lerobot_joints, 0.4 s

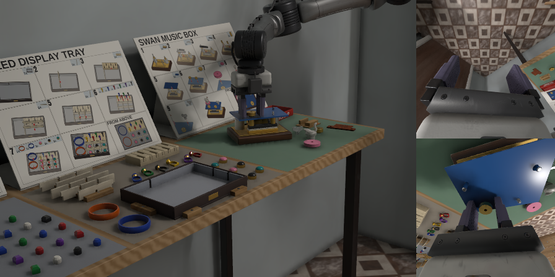R joints 42 72 -43 70 77 -86 153, 465 -656 84, 0 0 -100, -34 94 0, 35. L joints 88 10 -82 91 88 -97 81, 497 -48 232, 0 0 -100, 0 -100 0, 94. Torso joints 368. Base. Camera 1998 -544 479, -95 -14 -29, -14 99 -3
{"right_j1.pos": 41.5, "right_j2.pos": 71.9, "right_j3.pos": -42.8, "right_j4.pos": 70.0, "right_j5.pos": 77.2, "right_j6.pos": -85.5, "right_j7.pos": 153.0, "right_grip.pos": 38, "left_j1.pos": 87.8, "left_j2.pos": 9.6, "left_j3.pos": -82.5, "left_j4.pos": 90.7, "left_j5.pos": 87.9, "left_j6.pos": -97.2, "left_j7.pos": 80.8, "left_grip.pos": 100, "t1.pos": 368.0, "forward.pos": 0.0, "left.pos": 0.0, "turn_left.pos": 0.0}

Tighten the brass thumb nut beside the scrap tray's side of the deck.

{"right_j1.pos": 43.5, "right_j2.pos": 72.6, "right_j3.pos": -46.2, "right_j4.pos": 70.0, "right_j5.pos": 78.6, "right_j6.pos": -84.4, "right_j7.pos": 116.5, "right_grip.pos": 38, "left_j1.pos": 87.7, "left_j2.pos": 9.6, "left_j3.pos": -82.5, "left_j4.pos": 90.7, "left_j5.pos": 87.9, "left_j6.pos": -97.2, "left_j7.pos": 80.8, "left_grip.pos": 100, "t1.pos": 368.4, "forward.pos": 0.0, "left.pos": 0.0, "turn_left.pos": 0.0}
